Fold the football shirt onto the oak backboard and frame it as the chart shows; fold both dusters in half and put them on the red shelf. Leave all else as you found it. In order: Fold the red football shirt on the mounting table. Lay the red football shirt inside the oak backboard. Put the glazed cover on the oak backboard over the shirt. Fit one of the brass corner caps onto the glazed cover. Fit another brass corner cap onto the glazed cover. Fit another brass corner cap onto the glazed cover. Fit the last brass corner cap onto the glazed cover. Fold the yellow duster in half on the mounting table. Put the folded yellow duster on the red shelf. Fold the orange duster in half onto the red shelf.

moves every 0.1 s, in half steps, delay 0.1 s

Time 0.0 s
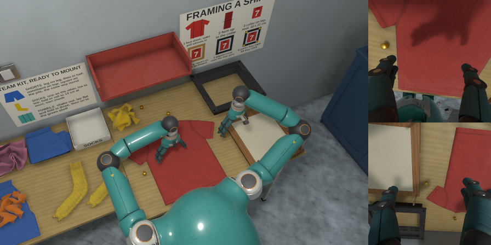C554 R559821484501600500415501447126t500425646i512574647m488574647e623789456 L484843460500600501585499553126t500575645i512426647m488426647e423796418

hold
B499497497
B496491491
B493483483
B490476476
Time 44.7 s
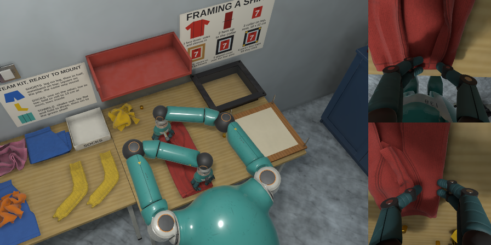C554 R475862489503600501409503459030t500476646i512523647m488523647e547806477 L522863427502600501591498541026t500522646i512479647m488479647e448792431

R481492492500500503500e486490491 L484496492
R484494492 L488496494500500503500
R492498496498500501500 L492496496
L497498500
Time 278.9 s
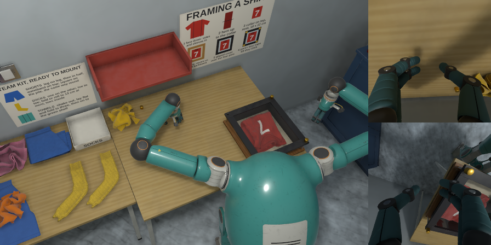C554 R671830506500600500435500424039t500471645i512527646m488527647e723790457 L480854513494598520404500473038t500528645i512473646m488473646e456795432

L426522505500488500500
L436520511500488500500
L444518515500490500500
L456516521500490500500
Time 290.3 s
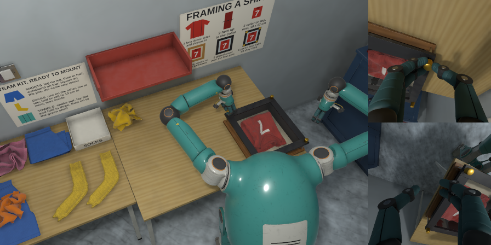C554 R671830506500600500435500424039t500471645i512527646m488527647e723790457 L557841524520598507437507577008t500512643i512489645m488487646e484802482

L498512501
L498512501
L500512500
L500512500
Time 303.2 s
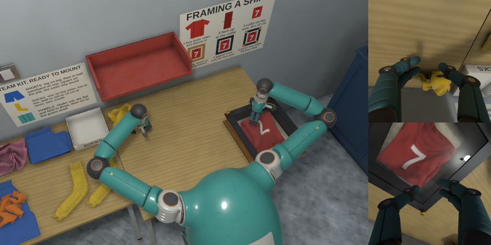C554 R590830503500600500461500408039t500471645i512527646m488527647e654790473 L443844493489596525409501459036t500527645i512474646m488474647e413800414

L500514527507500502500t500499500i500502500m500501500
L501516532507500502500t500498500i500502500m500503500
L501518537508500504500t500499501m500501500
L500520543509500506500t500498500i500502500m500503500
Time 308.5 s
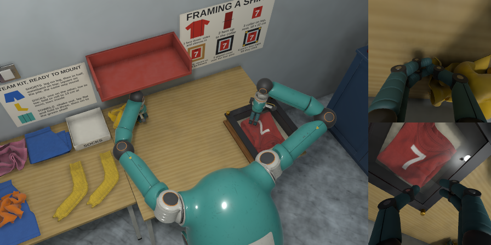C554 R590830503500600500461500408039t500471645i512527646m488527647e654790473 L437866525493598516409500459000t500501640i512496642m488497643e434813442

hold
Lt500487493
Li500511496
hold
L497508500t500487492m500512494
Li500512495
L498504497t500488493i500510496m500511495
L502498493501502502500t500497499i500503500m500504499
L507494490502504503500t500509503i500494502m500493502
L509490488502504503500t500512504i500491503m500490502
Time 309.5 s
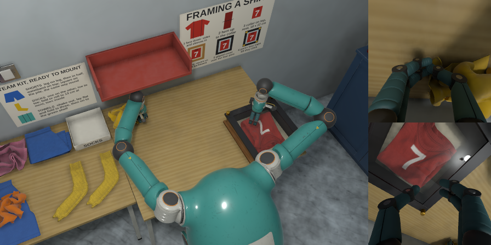C554 R589830503500600500461500408039t500471645i512527646m488527647e654790473 L437865525493598516409500459000t500501641i512497643m488497644e433812441

L507488490501506502500t500512503i500491502m500490502
L507492490498512501500
L507494490497516500500t500504501
L505496486494518499500
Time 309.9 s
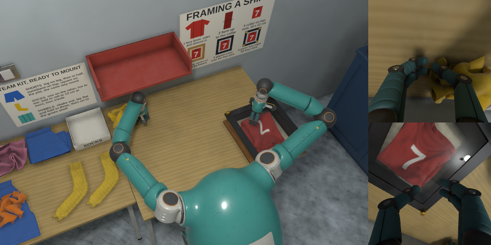C554 R589830503500600500461500408039t500471645i512527646m488527647e654790473 L439864522492598517407499465009t500514645i512488646m488488646e430811439

L502496483494520499500i500498500m500498500
L503496480494520499500t500501500
L502496479492522499500t500501500
L500498477492524499500t500501500
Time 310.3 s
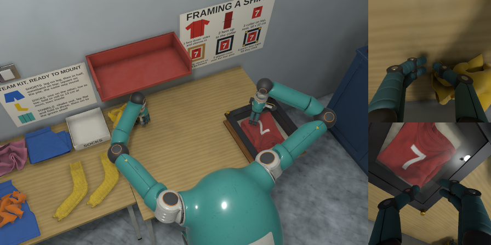C554 R589830503500600500461500408039t500471645i512527646m488527647e654790473 L440863519494599515402498478013t500515645i512486646m488486646e429811437

L498498474492526499500t500502500i500498500m500499500
L494498472492528499500
L492498473489530498500t500502500m500498500
L491498474489530498500
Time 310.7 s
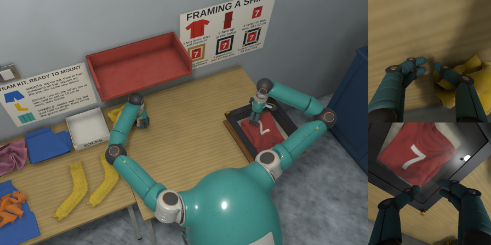C554 R589830503500600500461500408039t500471645i512527646m488527647e654790473 L440862514497599510400497495015t500517645i512485646m488485646e426810435

L488498477490532500500t500502500i500498500m500498500
L486500481490534500500
L481502482492534499500
L478500484496536498500
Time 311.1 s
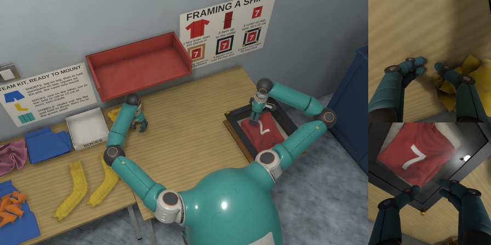C554 R589830503500600500461500408039t500471645i512527646m488527647e654790473 L437862508499600502403499523019t500519645i512482646m488483646e425810434

L472500483499538498500
L470502483500538500500
L468502481500538500500
L467502480500536500500
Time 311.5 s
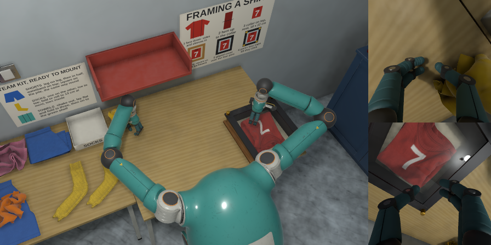C554 R589830503500600500461500408039t500471645i512527646m488527647e654790473 L431862504500600500413500549020t500519645i512482646m488482646e422810430

L467502480500536500500
L467504480500536500500
L471504482500536500500
L474504485500534500500
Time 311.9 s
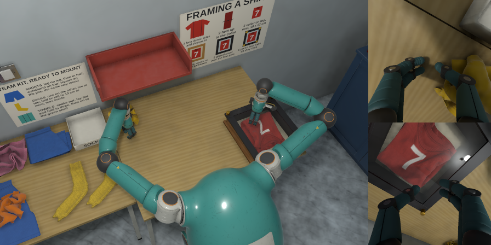C554 R589830503500600500461500408039t500471645i512527646m488527647e654790473 L424863499499600500430500571020t500519645i512482646m488482646e419810426

L478502487500532500500
L482504489502532499500
L487504492502530499500
L489504496500528500500
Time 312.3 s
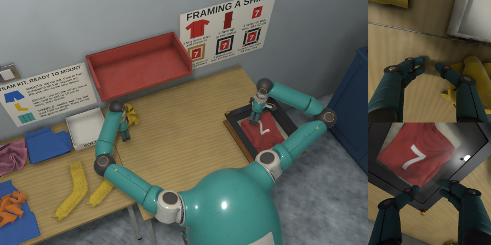C554 R590830503500600500461500408039t500471645i512527646m488527647e654790473 L419863496500600500450499587020t500519645i512482646m488482646e416810422

L493504500500526500500
L494506505500524500500
L494506512500524500500
L490506520500522500500
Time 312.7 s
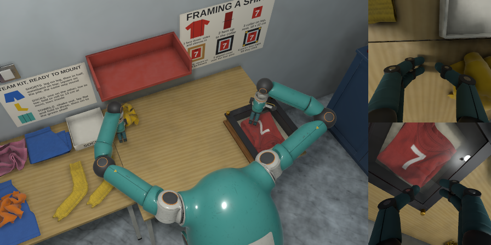C554 R590830503500600500461500408039t500471645i512527646m488527647e654790473 L417864496500600501468499595020t500519645i512482646m488482646e416811422

L486506525500518500500
L488504527500514500500
L490502527500508500500
L493504528
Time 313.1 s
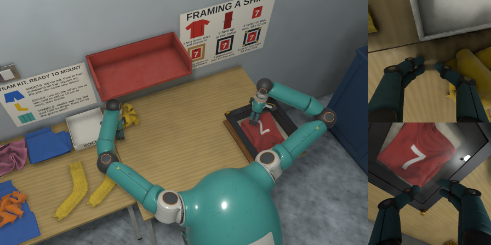C554 R590830503500600500461500408039t500471645i512527646m488527647e654790473 L414865501500600500482500598020t500519645i512482646m488482646e420812427

L496504528
L498504527
L498504521t500502501
L498504511
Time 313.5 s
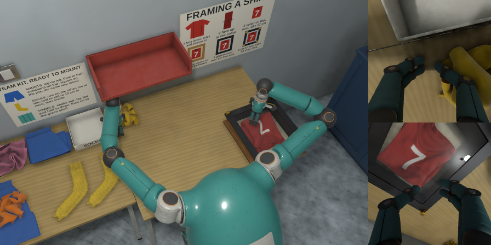C554 R590830503500600500461500408039t500471645i512527646m488527647e654790473 L413865507500600500484500599019t500518645i512482646m488482646e425812433

Lm500499500
hold
Lt500503502i500500501
L502502496
L508500487501500502500t500504502i500501501
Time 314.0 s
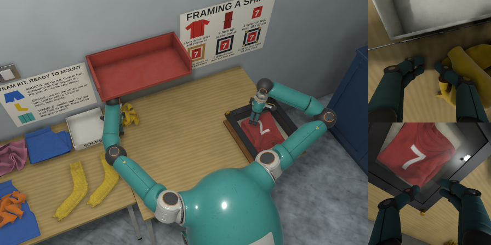C554 R590830503500600500461500408039t500471645i512527646m488527647e654790473 L413865509500600501484499599019t500518645i512482646m488482646e427812435

L513498480504500502500t500503501
L513496478504498502500i500500499
L514492479507498502500t500500499
L517492482508500504500t500498499
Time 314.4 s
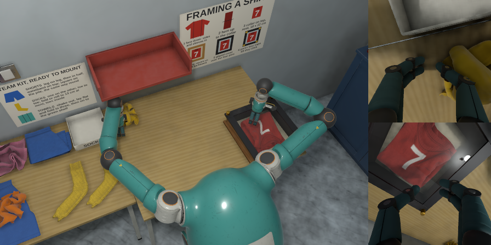C554 R589830503500600500461500408039t500471645i512527646m488527647e654790473 L415865505498600503483497599022t500521647i512482647m488481646e422811429

L522492486511500504500
L534492495511500504500
L545492503512500506500
L554492512515500506500
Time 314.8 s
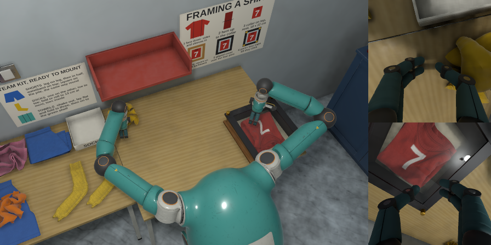C554 R589830503500600500461500408039t500471645i512527646m488527647e654790473 L421863503495599510484489598021t500520646i512482646m488481646e417811423

L551494521515500506500
L544498532511500504500e513496520
L534500542510500503500m500501500
L525500549507500502500
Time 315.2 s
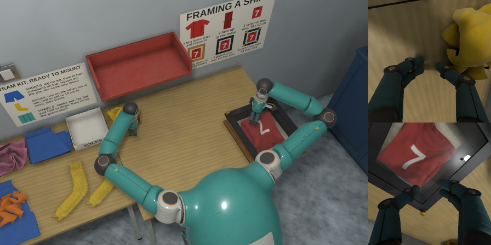C554 R589830503500600500461500408039t500471645i512527646m488527647e654790473 L431862507490597520484478596021t500519646i512482646m488481646e418810424

L512502546
L504508532493500498500
L499510518487500492500
L500510510483500490500
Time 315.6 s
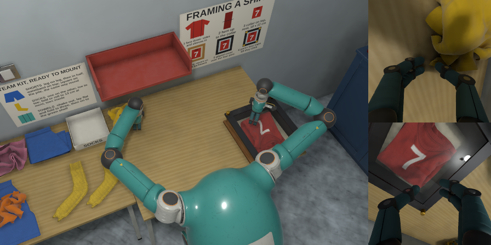C554 R589830503500600500461500408039t500471645i512527646m488527647e654790473 L435862517490597521484478596021t500519646i512482646m488482646e424811432

L499510506481500492500
L500508503482500493500
L498504501484500492500
L498502501485500494500
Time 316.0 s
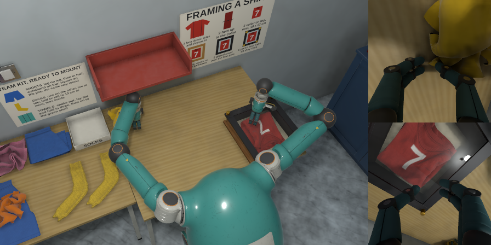C554 R589830503500600500461500408039t500471645i512527646m488527647e654790473 L435865518496600508483492598020t500519646i512482646m488482646e431812439

L500502500489500496500
hold
hold
L500500503
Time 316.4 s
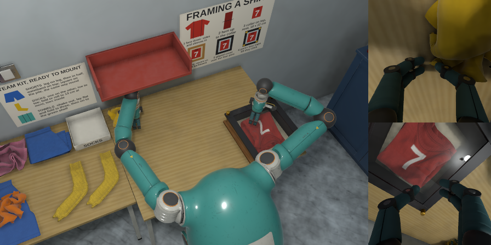C554 R590830503500600500461500408039t500471645i512527646m488527647e654790473 L435865518500600500483500599020t500519646i512482646m488482646e436811443

L500498503t500500499
L499498506
L498500507
L501504504
